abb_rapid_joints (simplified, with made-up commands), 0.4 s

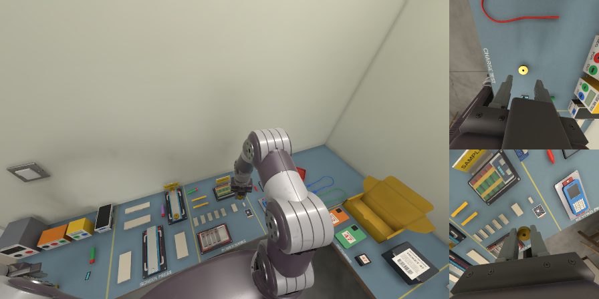R joints 9 12 52 91 0 25 -165, 392 -237 166, -1 0 -100, -40 -92 1, 26. L joints 57 63 11 66 0 40 22, 336 608 98, 0 -2 -100, 98 -18 0, 48. Torso joints 827. Base. Camera 20 -24 887, 68 -24 -69, -33 -94 0
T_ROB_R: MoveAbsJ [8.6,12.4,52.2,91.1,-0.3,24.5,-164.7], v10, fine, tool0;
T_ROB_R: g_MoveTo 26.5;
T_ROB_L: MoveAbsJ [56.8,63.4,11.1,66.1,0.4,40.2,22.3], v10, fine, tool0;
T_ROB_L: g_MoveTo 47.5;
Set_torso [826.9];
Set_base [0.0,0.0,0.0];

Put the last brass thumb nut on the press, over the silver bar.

T_ROB_R: MoveAbsJ [8.6,12.4,52.2,91.1,-0.4,24.5,-164.7], v10, fine, tool0;
T_ROB_R: g_MoveTo 20.6;
T_ROB_L: MoveAbsJ [56.8,71.7,11.5,60.3,0.1,36.3,23.0], v150, fine, tool0;
Set_base [0.1,-0.1,0.0];
